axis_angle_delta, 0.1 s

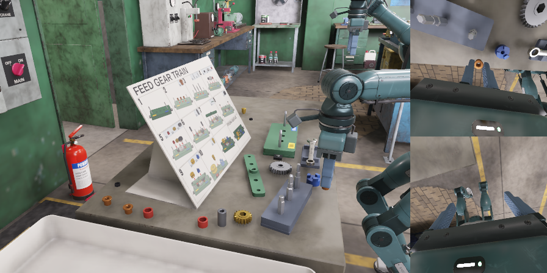R 328 -128 1084, 0 0 -100, 0 -100 0, 110. L 418 643 908, 1 0 -100, -15 -99 0, 20. Base. Camera 477 1305 1274, 29 -87 -39, -95 -31 -2

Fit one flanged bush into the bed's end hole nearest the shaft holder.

right position: 0.0 0.0 0.0
left position: 0.5 -2.5 3.4; rotation: 0.01 0.17 -0.98 4.1; gripper: 0.0
base: 0.0 0.0 0.0
